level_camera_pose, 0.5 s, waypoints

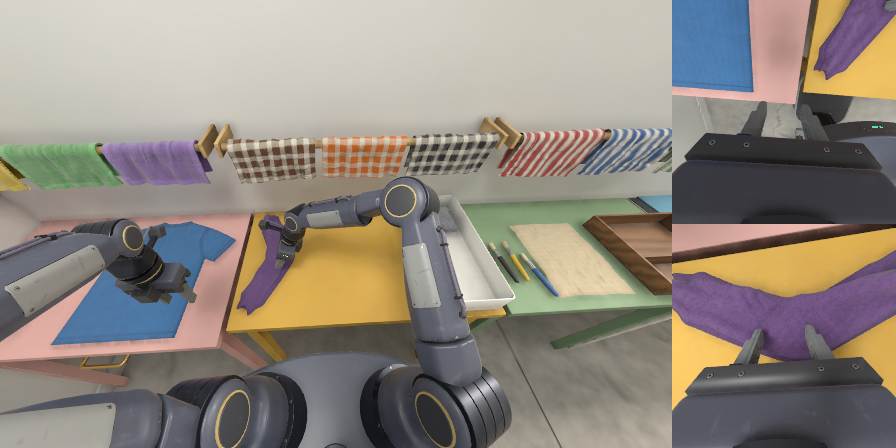R -195 664 427, -43 90 0, -1 0 100, 60. L -375 519 220, 0 100 -1, 100 0 5, 48. Base. Head -3 49. Camera 691, 0 75 66, 100 0 0
R451666357457590500499500600060 L406630305500600499600500505048 B500500500 E500500

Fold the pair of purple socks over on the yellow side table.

R450668357 E499500
